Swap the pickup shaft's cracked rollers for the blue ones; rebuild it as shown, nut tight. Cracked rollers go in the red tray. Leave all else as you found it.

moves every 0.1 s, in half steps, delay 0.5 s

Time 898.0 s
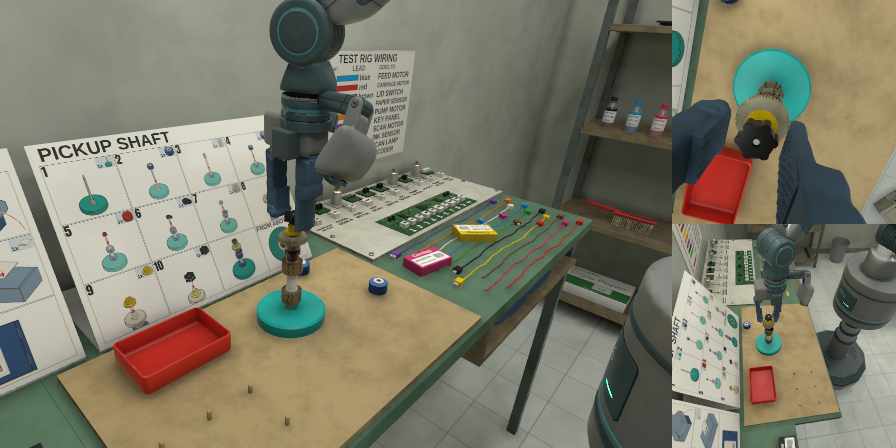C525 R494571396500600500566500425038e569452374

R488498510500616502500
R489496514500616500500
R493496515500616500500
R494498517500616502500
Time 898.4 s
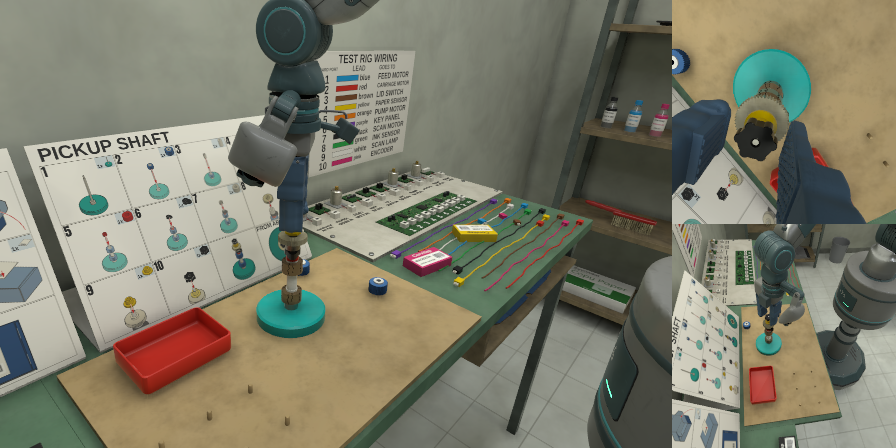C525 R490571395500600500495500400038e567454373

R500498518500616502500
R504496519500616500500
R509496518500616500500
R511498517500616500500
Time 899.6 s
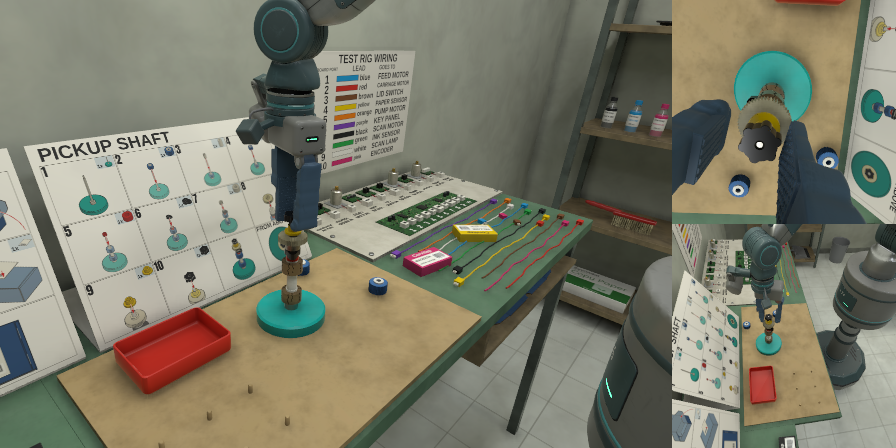C525 R489571403500600499449501586038e565457377

hold
R502498498498500500504
hold
hold
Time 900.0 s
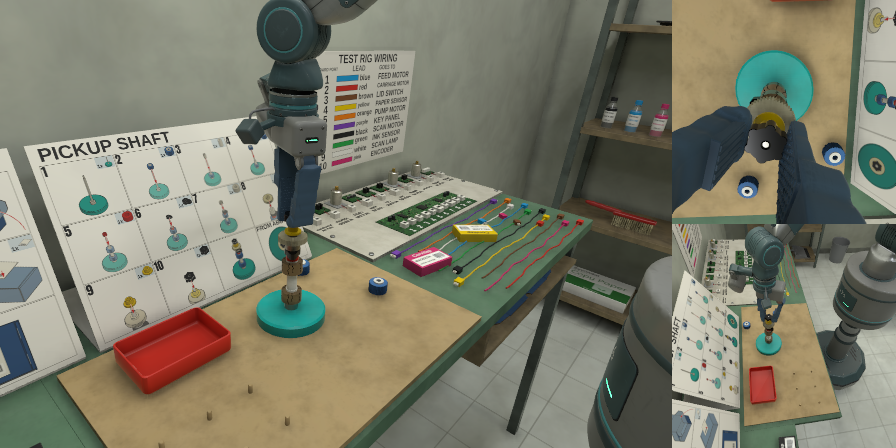C525 R489571403500600500452500588024e566456377

R499498496500452500500
R495498493500404500500
R496498489500386500500
R498498487500386500500
R500498488500386500500
R503498486500386500500
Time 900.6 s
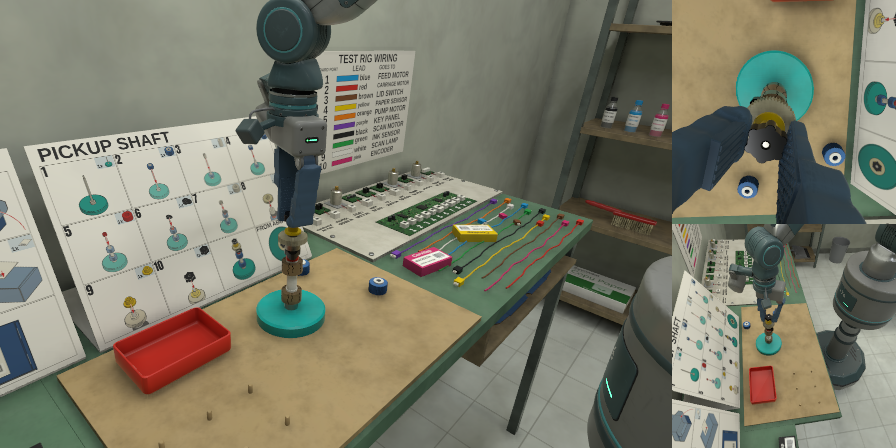C525 R489571403500600500452500588024e566456377

R507498487500386500500
R508498489502386500500
R510498490502386500500
R512498492500386498500
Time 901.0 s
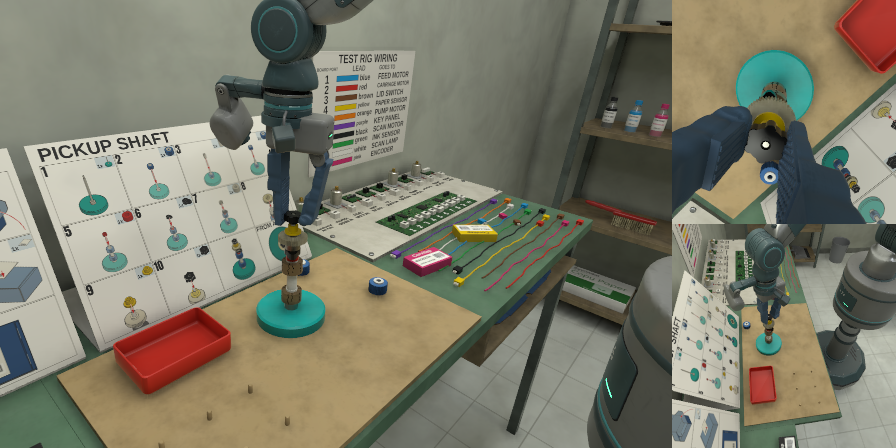C525 R488571400500600500401500516024e565456376

R513498495500386498500
R515498497500386500500
R515498499500386498500
R514498501502386498500
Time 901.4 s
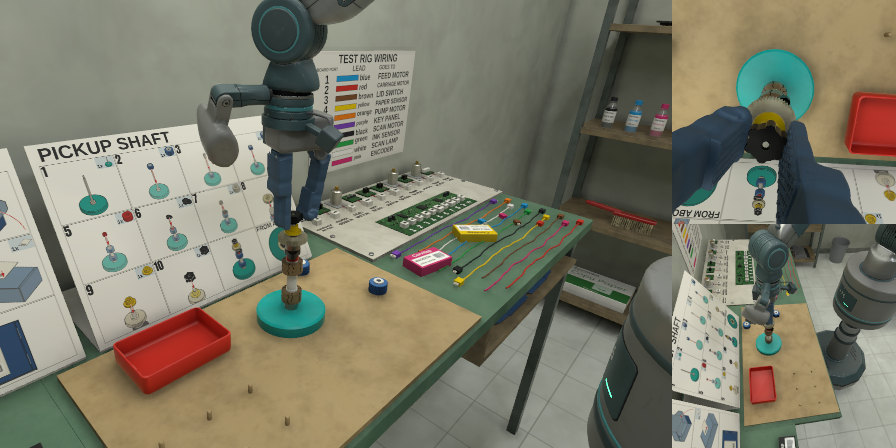C525 R488571398499600500424500435024e566455375

R513498505502386500500
R513498507502386500500
R511498508502386500500
R508498510502386500500
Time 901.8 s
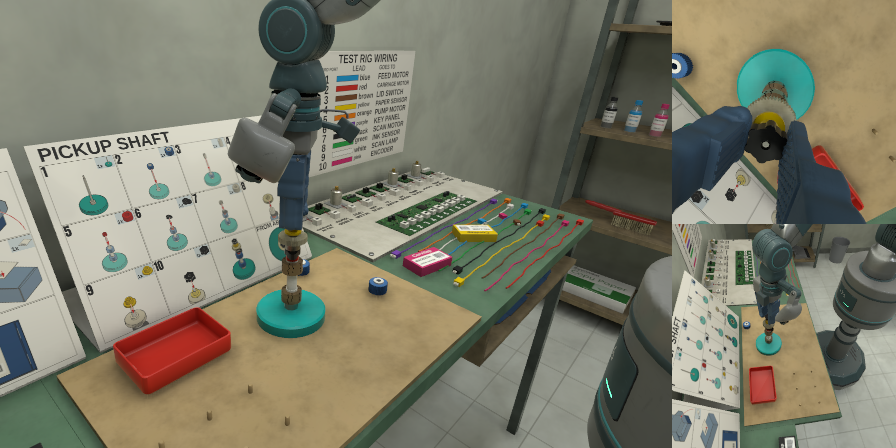C525 R491571397500600499501499400024e567454374

R506498511502386500500
R503498513502386500500
R502498513502386500500
R498498512504386501500
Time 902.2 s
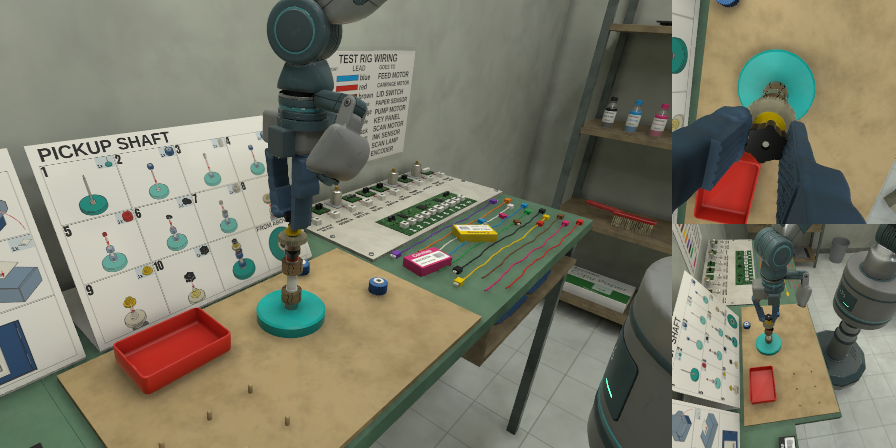C525 R493571398500600499570500429024e568453374

R496498509504386501500
R494498507502394500500
R497498504502434500500
R500498502502476502500
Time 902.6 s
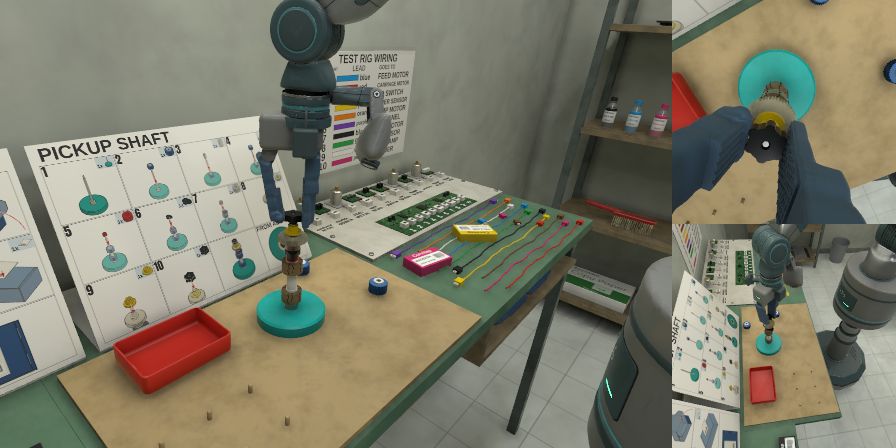C525 R494571400500600499600500507024e568453376

R502498500
hold
R502498500500500500514
hold
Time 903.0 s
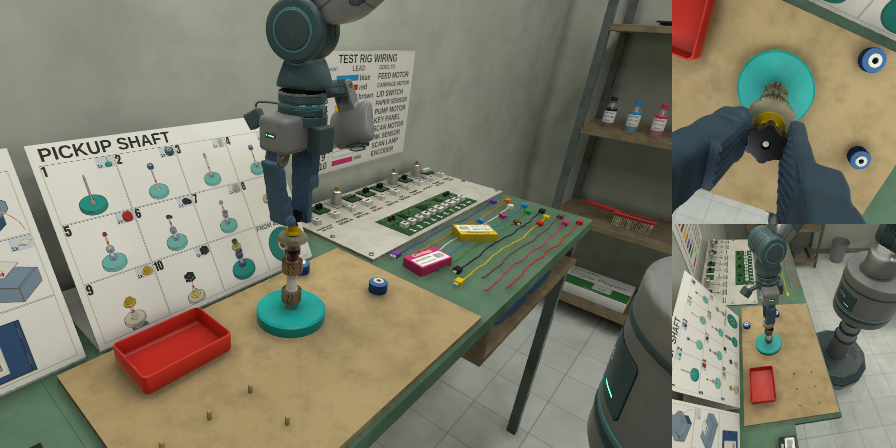C525 R492571402501600499555500583024e568454377

hold
hold
hold
hold
R504498499500504500500
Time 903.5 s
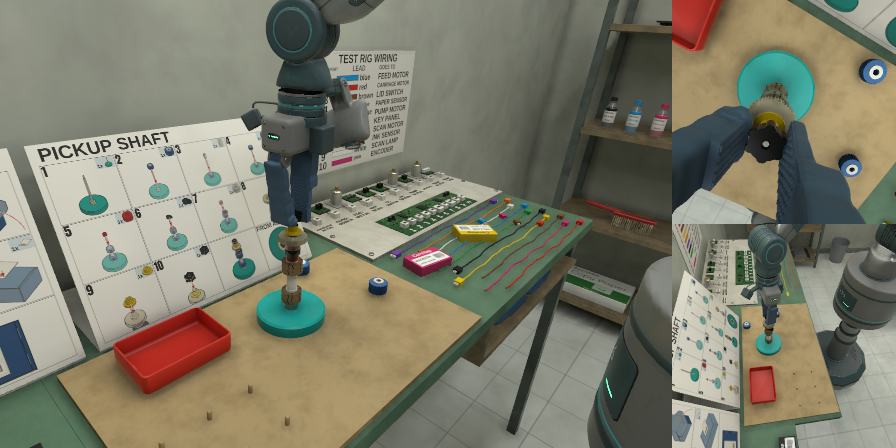C525 R492571402500600500551500586024e568454377

R508498502500520500500
R513498505500542500500
R515496499500574502500
R514496491500602502500
R511496484500614500500
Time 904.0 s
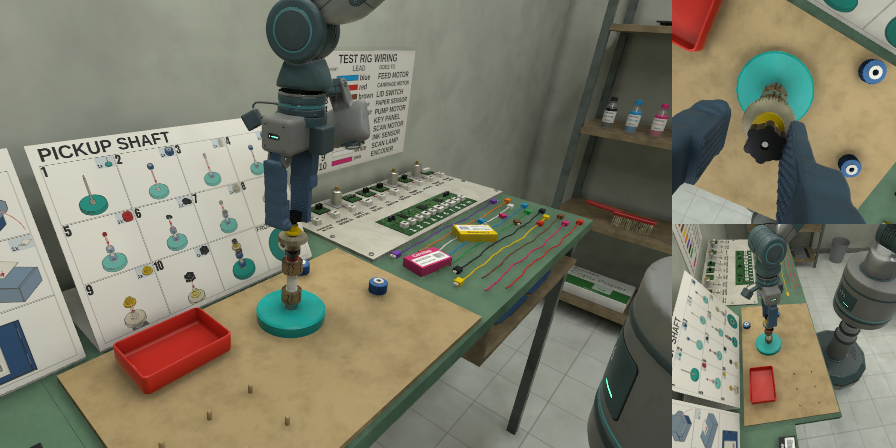C525 R492571403500600500552500586038e568454377

R506498481498616500500
R502498480498616500500
R500498482498618500500
R495498483500618500500
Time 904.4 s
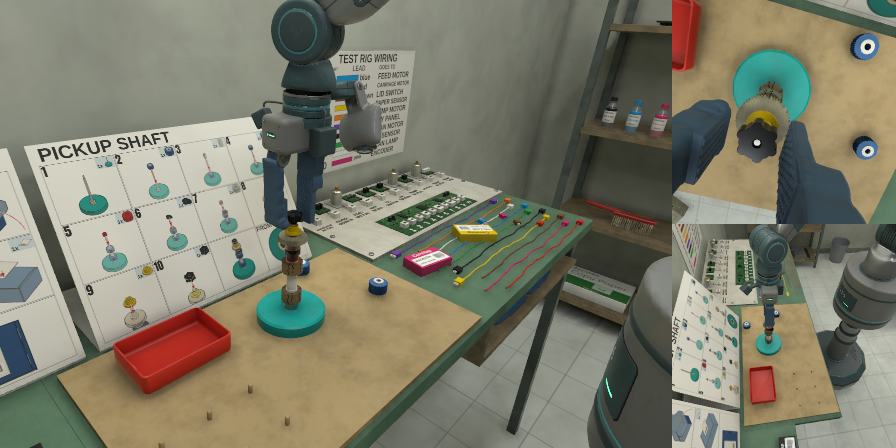C525 R494571403500600500577500564038e569453377

R491498486500616500500
R488498489498616502500
R485498493498616502500
R485496495500616502500
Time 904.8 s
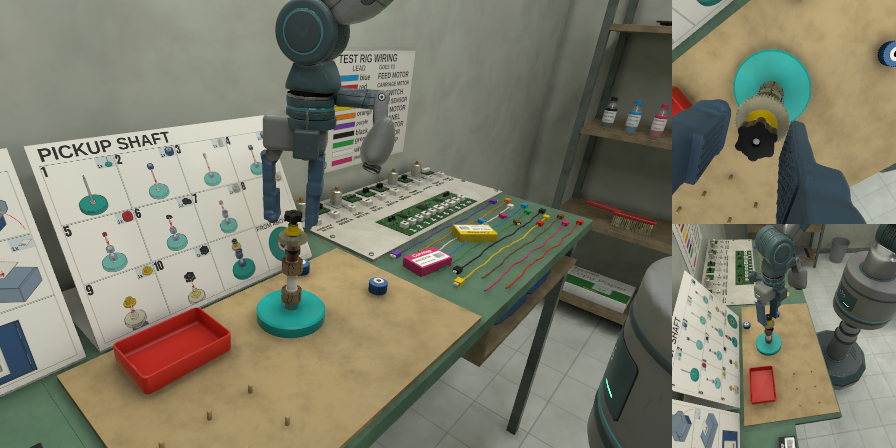C525 R495571399500600500598500482038e569452375

R484496499500616500500
R485496503500616502500
R486498507500616502500
R489498512500616502500
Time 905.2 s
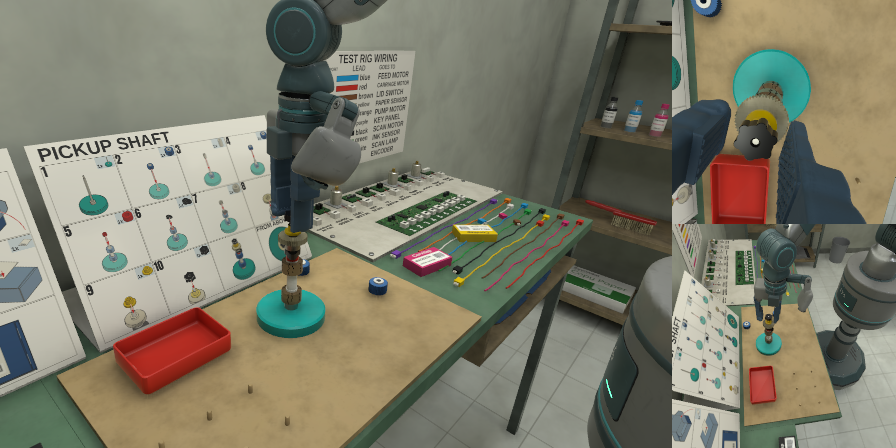C525 R493571396501600500557500418038e568453373

R491498514500616502500
R494496517500616502500
R498496518500616500500
R502498519498616500500
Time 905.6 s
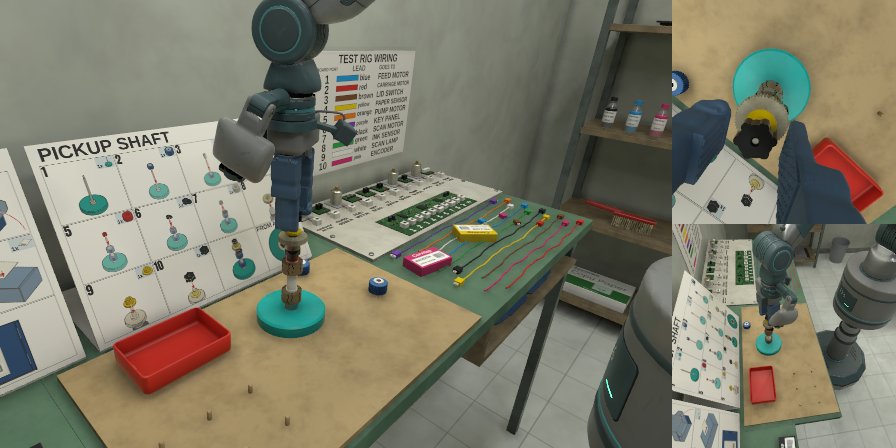C525 R489571395501600500472500404038e566455373

R505498517500616502500
R509496516500616502500
R514496513500610500500
R515498507500586500500
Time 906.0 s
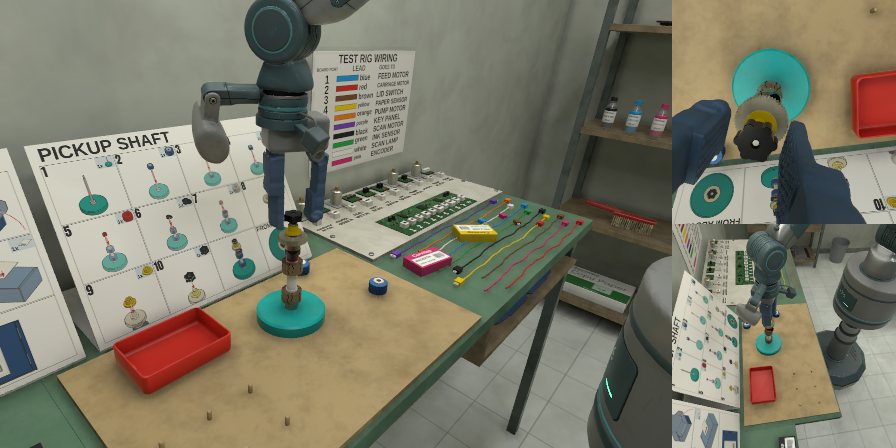C525 R486571398500600500408500461038e564457375

R513498498500556500479
R509498496500528500500
R507498497
hold
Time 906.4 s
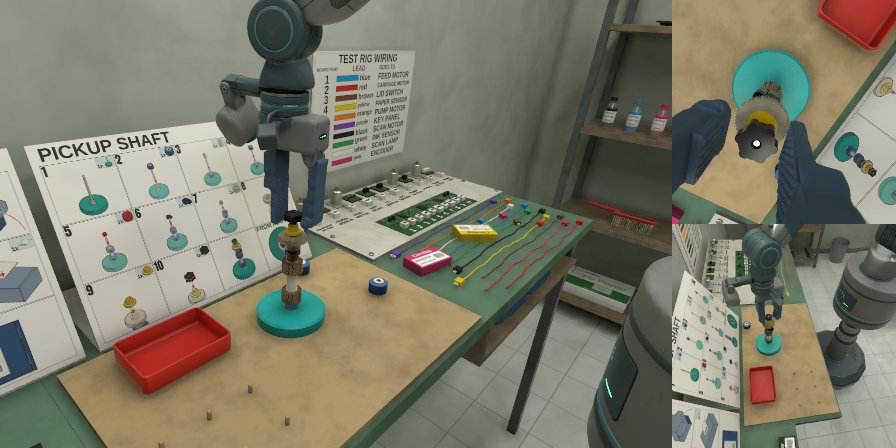C525 R487571402500600499417500556038e565457377

hold
hold
R504498499500500500504
hold
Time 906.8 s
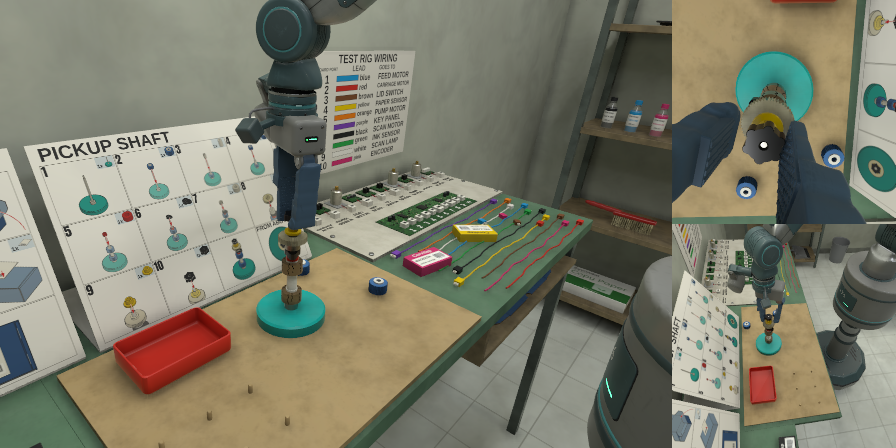C525 R489571403500600499452500588025e566456377

hold
R499496496500452498500
R495496493500402498500
R496496491500386500500
R498496489500386500500
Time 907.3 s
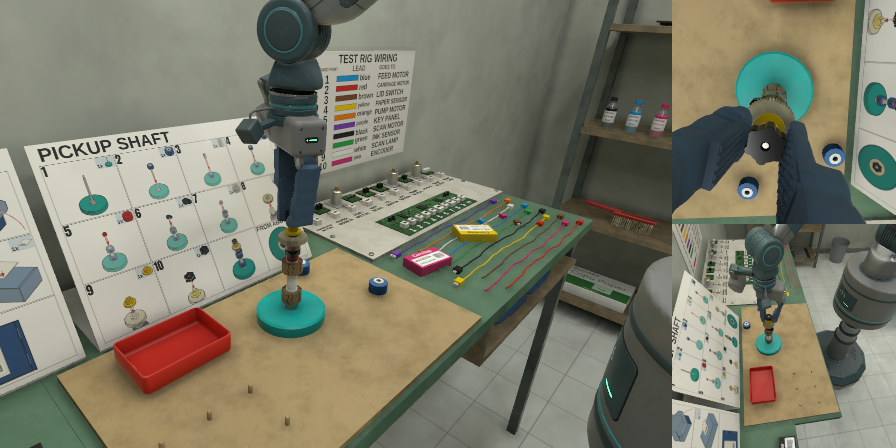C525 R489571402499600500452500588024e566456377

R500496488500386500500
R502496488500386500500
R506496489500386500500
R508496489500386500500
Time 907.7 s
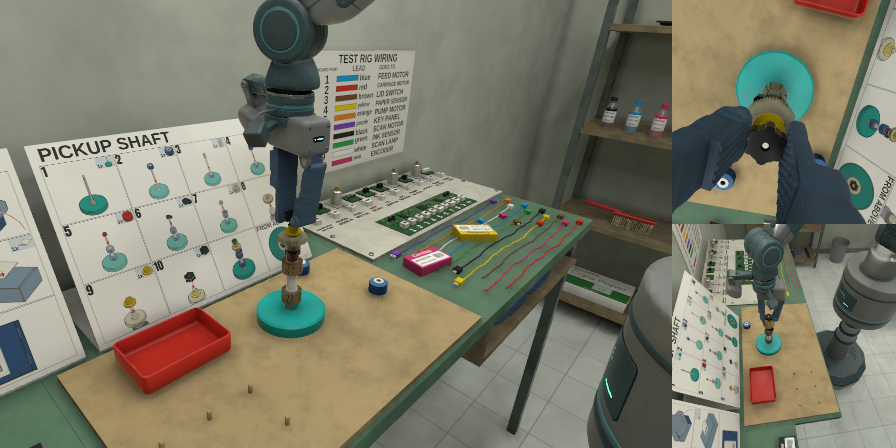C525 R488571402500600500424500565024e565456376

R510496492500386500500
R512496492500386500500
R513496495500386500500
R513496497500386500500
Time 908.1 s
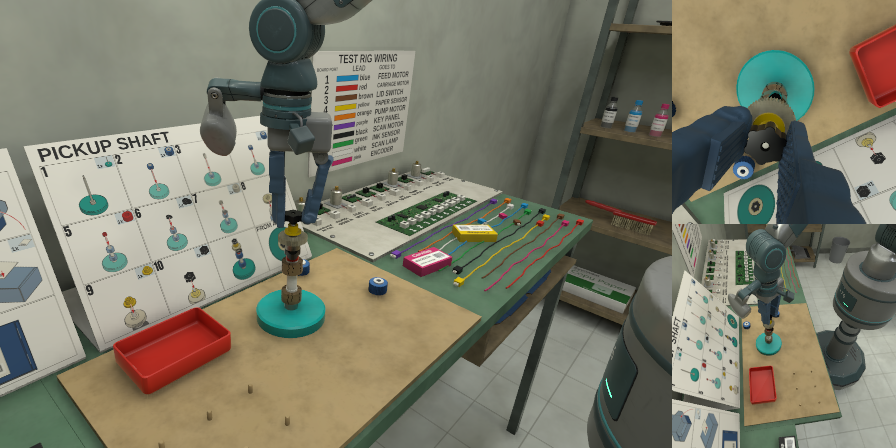C525 R488571400500600500400500495024e565456375

R514496501502386500500
R514496503502386500500
R513496505502386498500
R511496506502386498500
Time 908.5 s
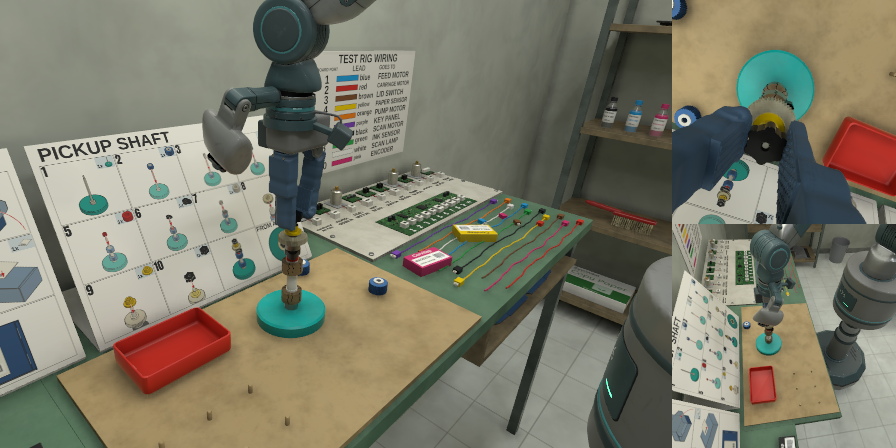C525 R489571397500600500449500414024e566455374

R509496508502384500500
R508496510502384500500
R506496511502386500500
R502496511502386500500
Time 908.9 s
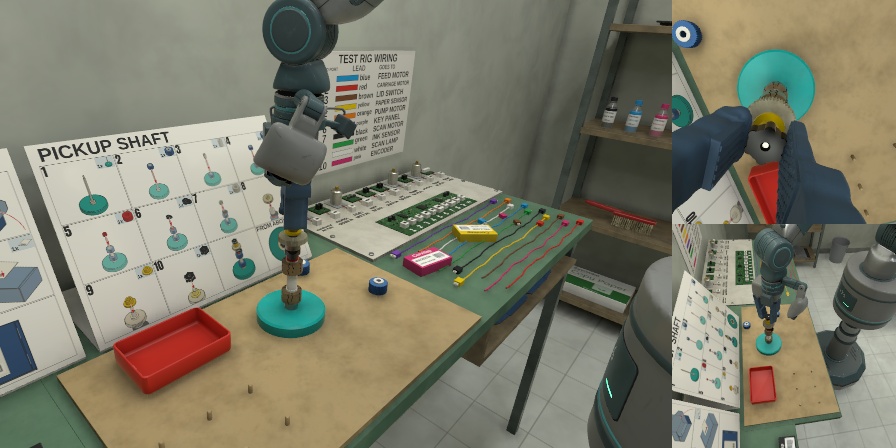C525 R492571397499600499533500406024e568453374

R500496510502386500500
R498496510502386500500
R496496509502386500500
R494496507502394500500
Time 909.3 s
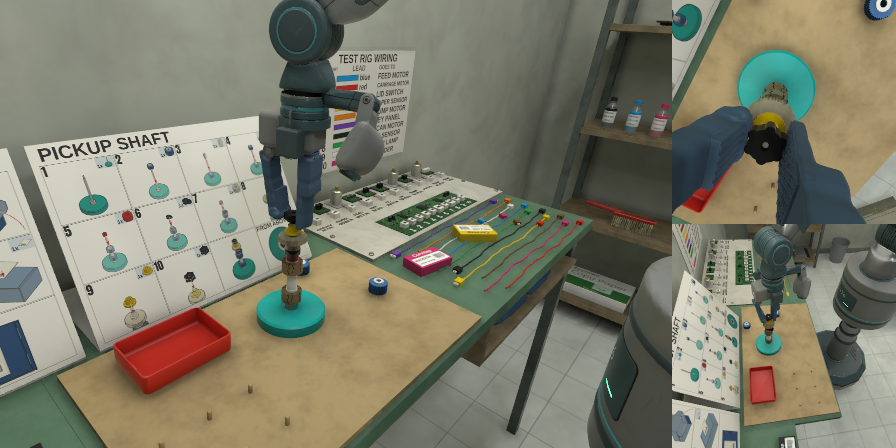C525 R493571399500600499589500455024e569453375

R497496504502434502500
R500496500502476502500
hold
hold
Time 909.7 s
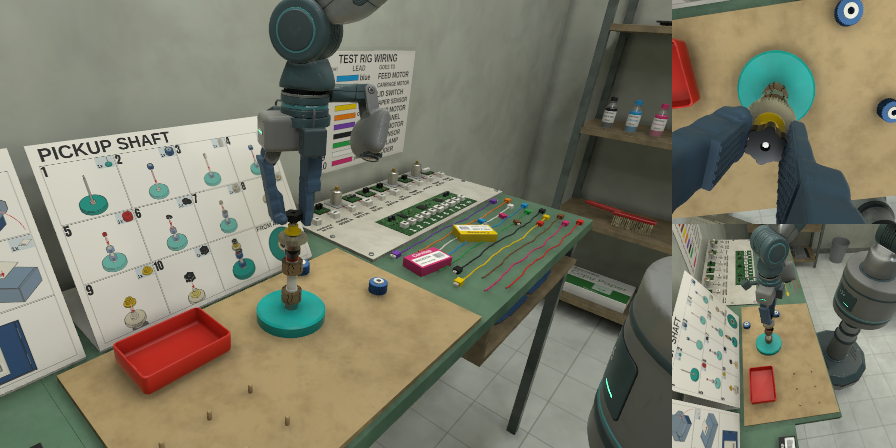C525 R493571401500600499587500549024e568453376

R502496498500502500514
hold
hold
R502496498
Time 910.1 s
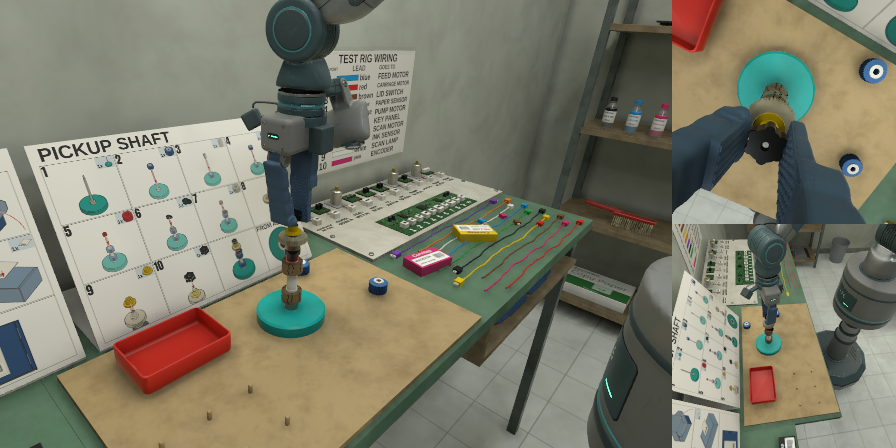C525 R492571402500600500552500586024e568454377

R504496501500502500500
R507496504500518500500
R513498505500542500500
R516498499500576502500
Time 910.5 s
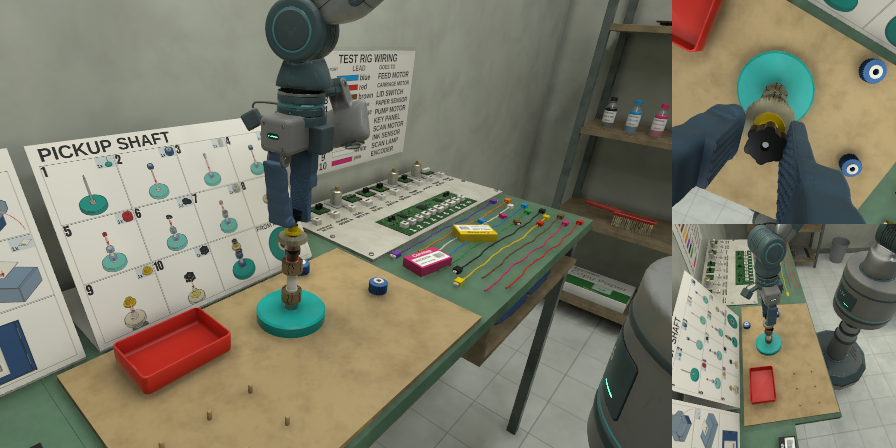C525 R492571402500600500552500585028e568454377

R514496491500602502500
R511496484500614500500
R506498481498616500500
R502498480498616500500
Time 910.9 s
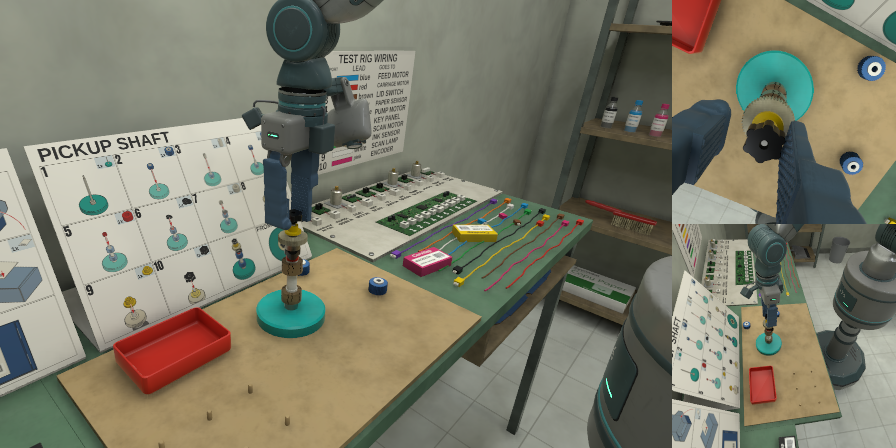C525 R492571403500600500554500584038e568454377

R500498482498616500500
R495498483500616500500
R491498486500618500500
R488498489498618502500
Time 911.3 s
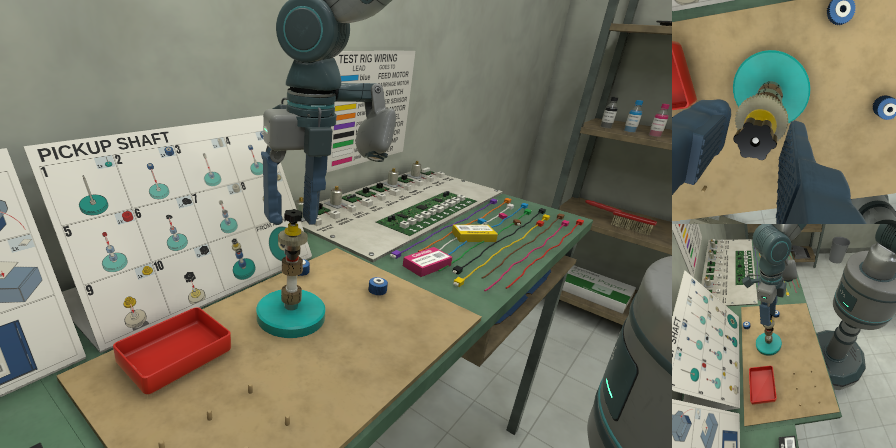C525 R495571401500600500597500526038e570452376

R487498491498616502500
R485496495500616502500
R484496499500616500500
R485496503498616500500
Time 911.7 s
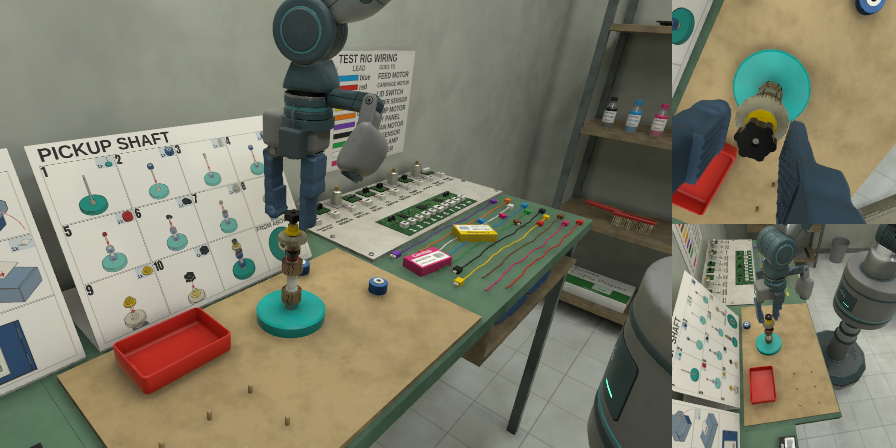C525 R494571397500600500581500442038e569452374

R486498507500616502500
R489498512500616502500
R491496514500616502500
R494496517500616502500
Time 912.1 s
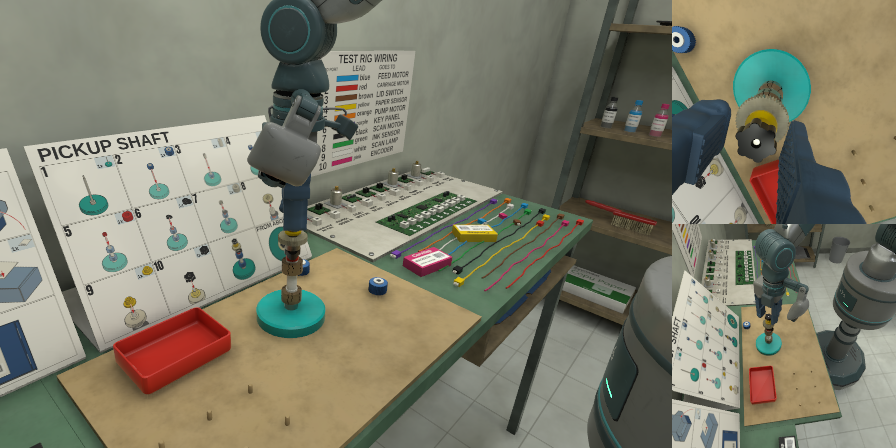C525 R491571395500600500505500400038e567453373

R496498518500616500500
R502498519500616500500
R506498520500616500500
R511496517500616502500
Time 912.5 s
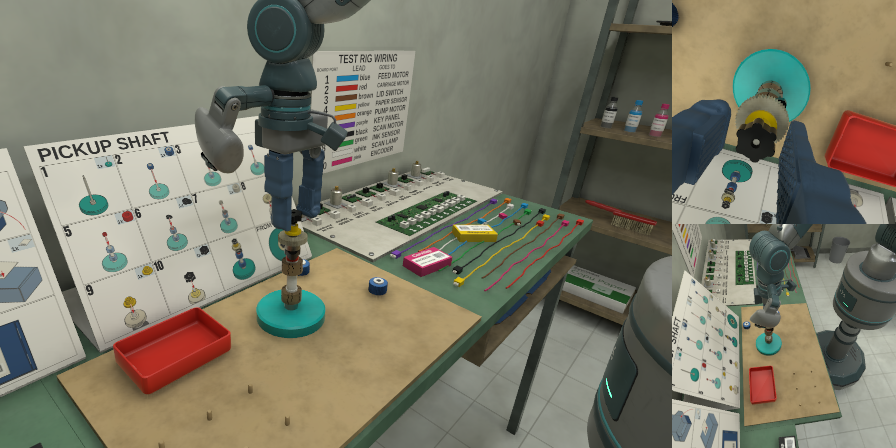C525 R488571396500600500434500425038e565456374

R512498513500610502500
R513498505500586500500
R515498499500556498479
R511496496500528500500
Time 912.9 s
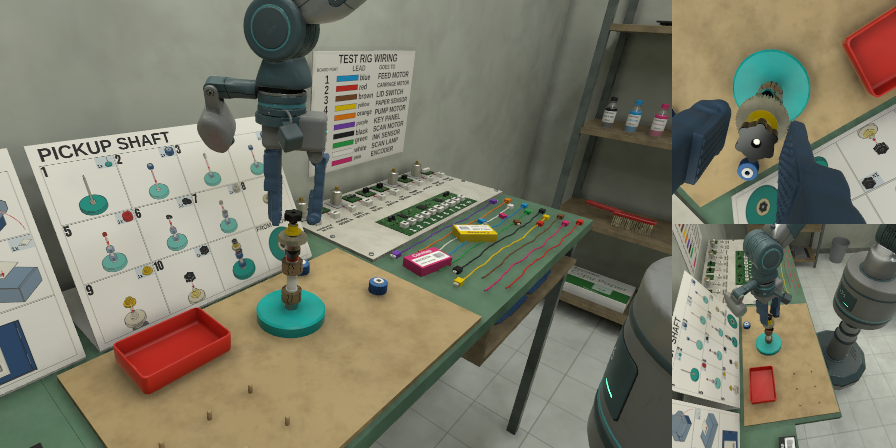C525 R486571401500600500401501515038e564457376

R505496497
hold
hold
hold
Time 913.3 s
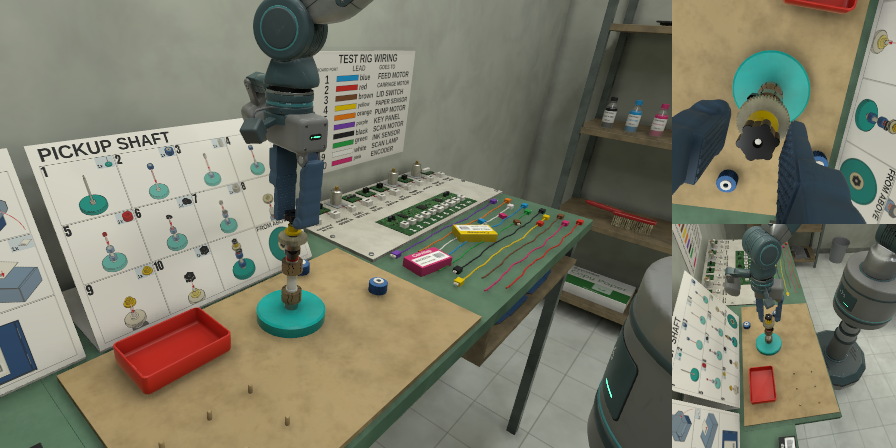C525 R488571403500600499441500581038e565456377

hold
R499498496500452500504
R495498493500404498500
R496498489500386498500
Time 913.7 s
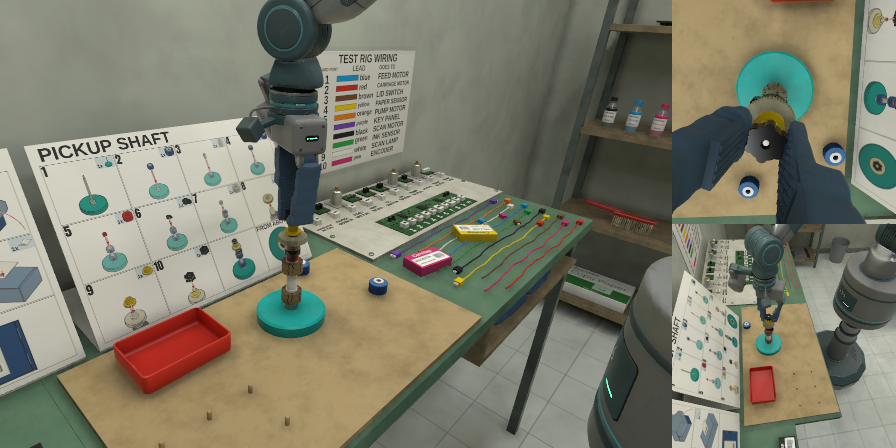C525 R489571403500600500452500588024e566456377

R498498487500386500500
R500498488500386500500
R503498486500386500500
R507498487500386500500
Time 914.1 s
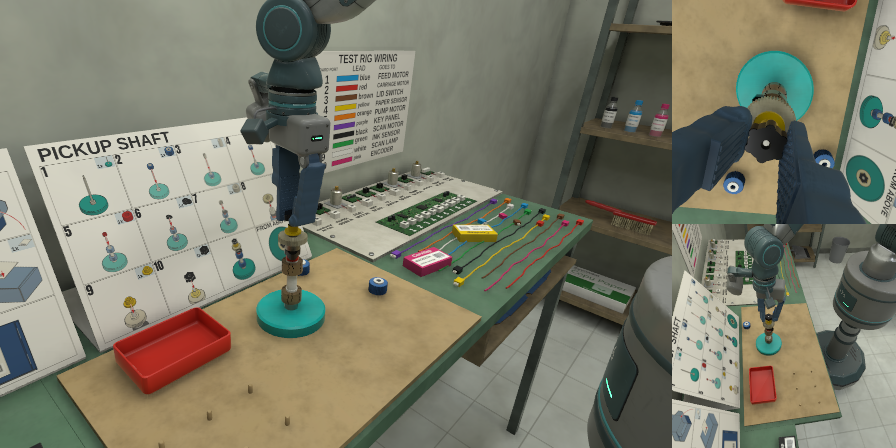C525 R489571402500600500432500573024e566456377

R509498487500386500500
R510498490500386500500
R512498492500386500500
R513498495500386500500
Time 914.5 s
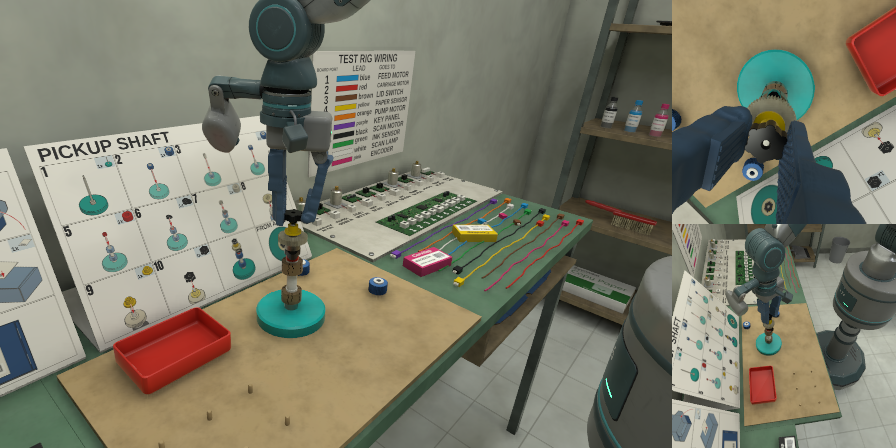C525 R488571400500600500400500505024e565456376

R515498497500386500500
R516498499500386500500
R516498501502386498500
R515498505502386498500
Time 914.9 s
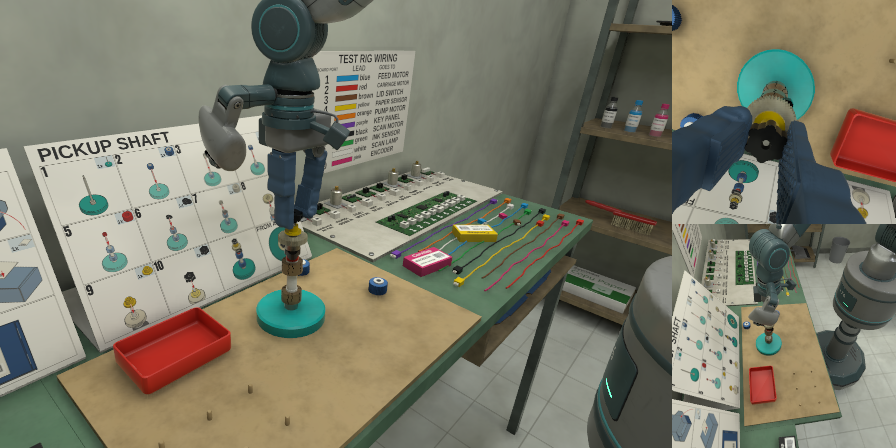C525 R489571397500600500440500420024e566455374

R513498507500386500500
R511498508500386500500
R510498510502386500500
R506498511502386500500
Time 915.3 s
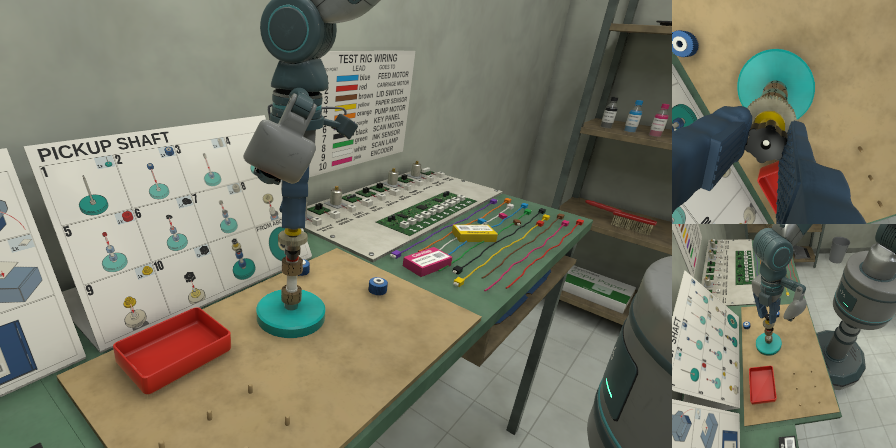C525 R491571397500600500523500403024e567454374

R503498513502386500500
R502496513502386500500
R500496512504386501500
R496494509502386500500
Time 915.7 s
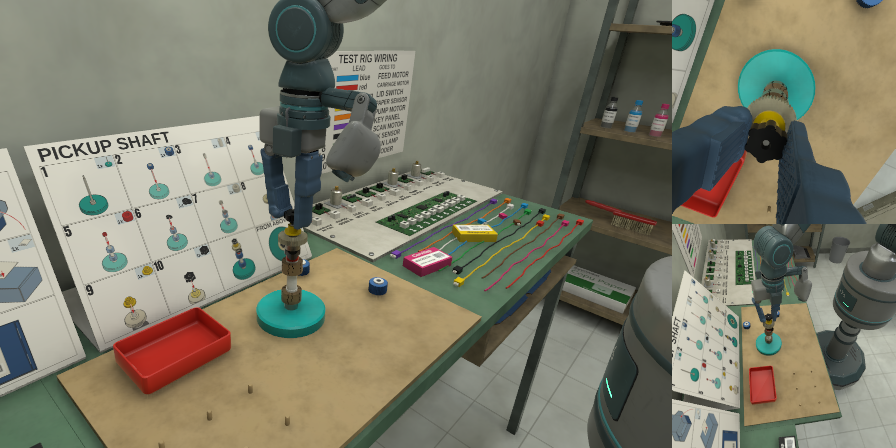C525 R493571398500600499584500445024e569453375

R494494507502394500500
R497496505500434500500
hold
hold
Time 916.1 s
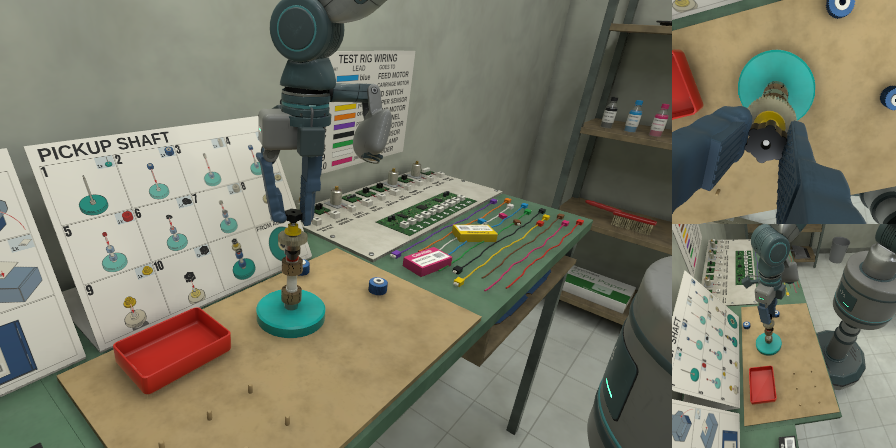C525 R493570401500600499592500539024e569453376

hold
R502472500
R502450500
R507450495
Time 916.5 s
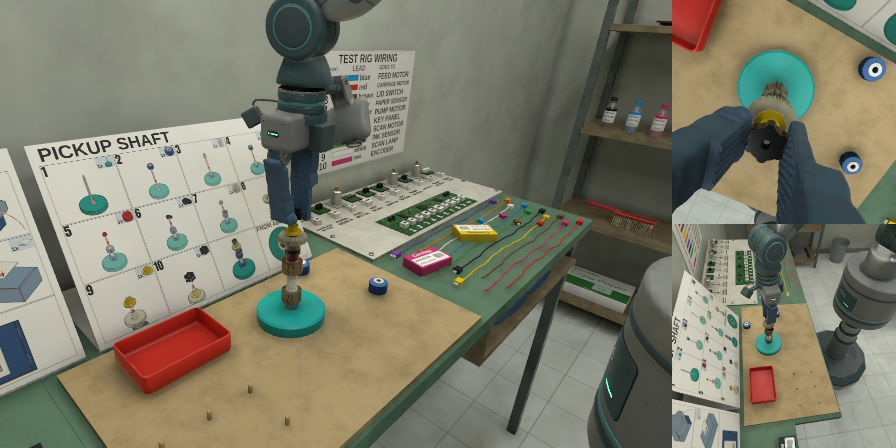C525 R492570402500600500552500585024e568454376

R511472488500502500500
R520506473500516500500
R529538459500536500500
R535564448500560500500
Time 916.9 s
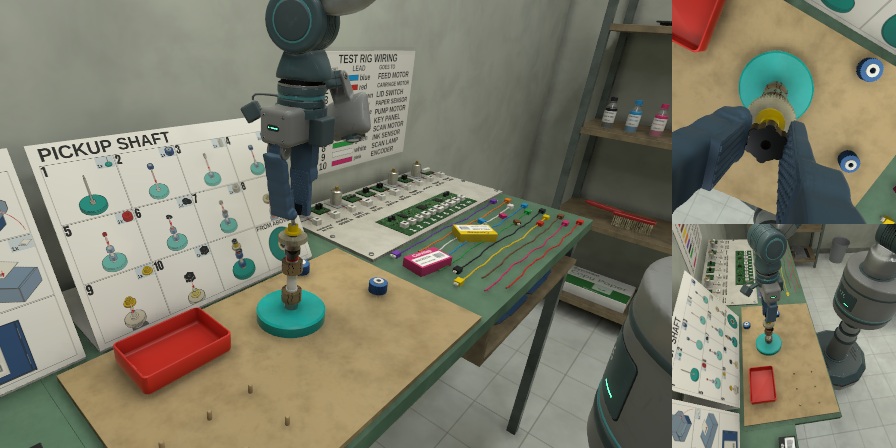C525 R492567402500600500552500585024e569453376

R540580445500580500500
R540590445500592502500
R539592449498598502500
R537592450498594502500
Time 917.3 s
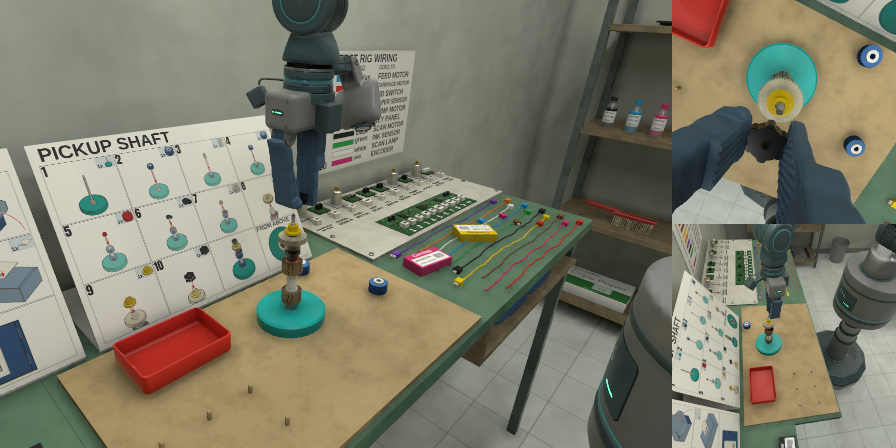C525 R495564398500600500560500580024e572450374

R533592456498584500500
R528584463498560500500
R522572472500538502500
R514554482500518502500
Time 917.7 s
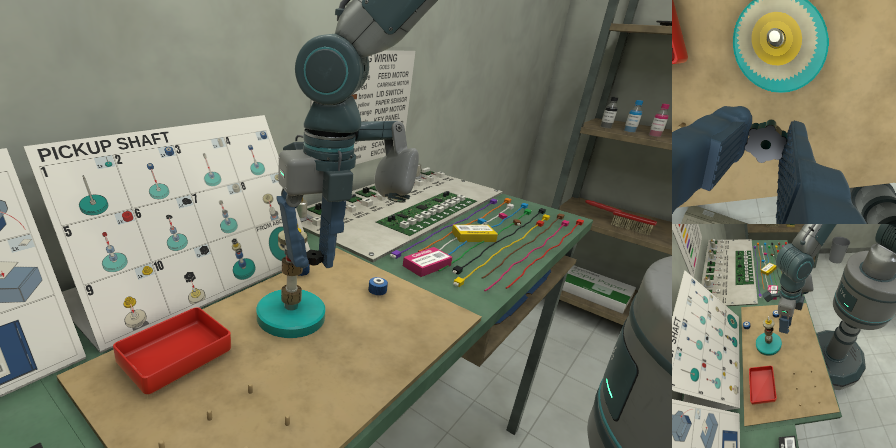C525 R503583386500600501595500530024e569451370

R507540493
R504528501
R502518500
R502506500
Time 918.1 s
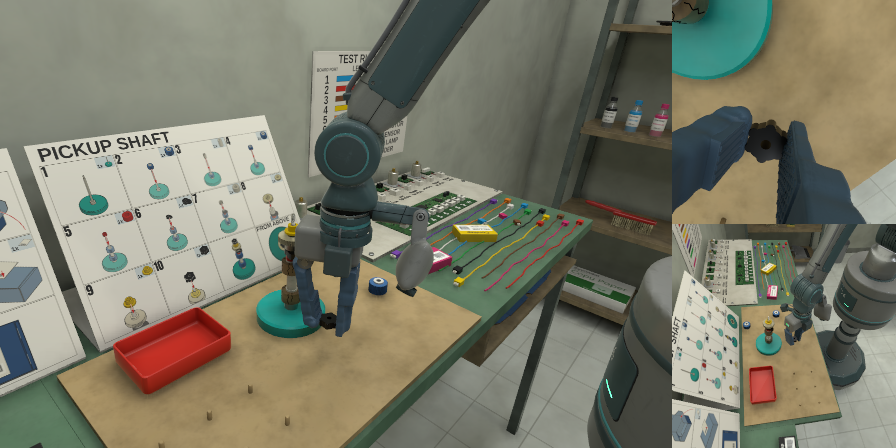C525 R508601378500600500598500479024e561458368

hold
hold
R502500500500502500510
R502500500500502500505
